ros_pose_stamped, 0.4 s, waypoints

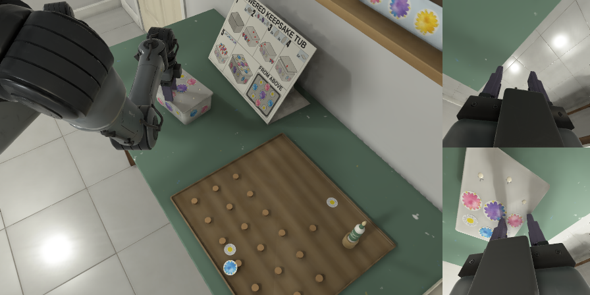R 521 -59 101, 0 0 -100, -96 -27 0, 45. L 448 223 155, 1 0 -100, -100 4 -1, 56. Base. Camera -177 -557 923, 54 24 -81, 39 -92 -1
right_pose: {position: {x: 0.5208, y: -0.0590, z: 0.1007}, orientation: {x: 0.798, y: -0.603, z: 0.000, w: 0.000}}
right_gripper: {position: 0.0448}
left_pose: {position: {x: 0.4485, y: 0.2234, z: 0.1552}, orientation: {x: -0.694, y: 0.720, z: -0.002, w: 0.003}}
left_gripper: {position: 0.0555}
base: {forward: 0.0000, left: 0.0000, turn_left: 0.000}

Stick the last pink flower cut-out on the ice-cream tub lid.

right_pose: {position: {x: 0.4971, y: -0.0648, z: 0.0947}, orientation: {x: 0.798, y: -0.603, z: 0.001, w: 0.000}}
left_pose: {position: {x: 0.4480, y: 0.2239, z: 0.1554}, orientation: {x: -0.694, y: 0.720, z: -0.002, w: 0.002}}
base: {forward: 0.0004, left: 0.0002, turn_left: 0.000}
